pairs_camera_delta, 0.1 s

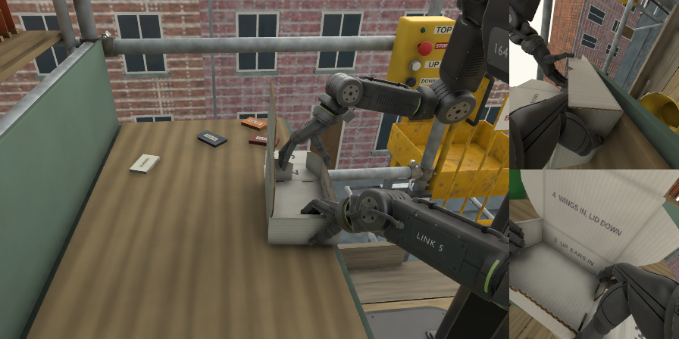R 123 -9 885, 7 94 33, -100 7 0, 81, tips 13 -16 100, 17 92 102, 5 93 103, -12 90 102, -24 87 86. L 119 137 742, -52 71 48, 9 60 -80, 4, tips 10 -27 104, 19 -42 103, 4 -44 104, -10 -47 101, -23 -46 92. Base. Camera 559, 1 -83 -56

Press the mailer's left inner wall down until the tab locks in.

R: position x=-1 y=+1 z=+1 rotation rx=-0.1 ry=+0.2 rz=-0.3 thumb thumb_x=-1 thumb_y=+1 thumb_z=+0 index index_x=+0 index_y=-1 index_z=+0 middle middle_x=-2 middle_y=+1 middle_z=+0 ring ring_x=+2 ring_y=-1 ring_z=+1 | L: position x=-1 y=+13 z=+7 rotation rx=+0.7 ry=-0.3 rz=+1.6 grip=-4 thumb thumb_x=+7 thumb_y=-30 thumb_z=-14 index index_x=-3 index_y=+8 index_z=-5 middle middle_x=+0 middle_y=+4 middle_z=-2 ring ring_x=+0 ring_y=+1 ring_z=+0 little little_x=+0 little_y=+2 little_z=-1 | base forward=+0 left=+0 turn_left=+0.0
